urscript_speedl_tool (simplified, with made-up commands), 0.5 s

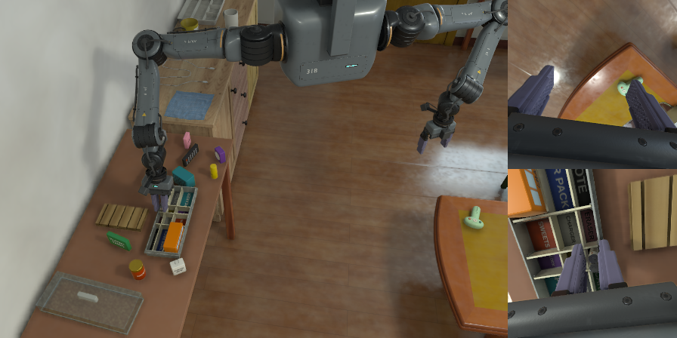R -348 1249 956, -3 97 -24, -99 0 13, 20. L 652 1228 1213, 0 100 0, 95 0 33, 94. Base. Camera 1974, -2 74 67, 100 2 0

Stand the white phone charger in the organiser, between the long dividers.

right: speedl(in_tool([0.006, 0.002, -0.027, -0.01, -0.01, 0.02]), a=5)
right: rq_move(186)
left: speedl(in_tool([0.000, 0.000, 0.000, 0.00, 0.00, 0.00]), a=5)
left: rq_move(0)
set_base([0.000, 0.000, 0.000])
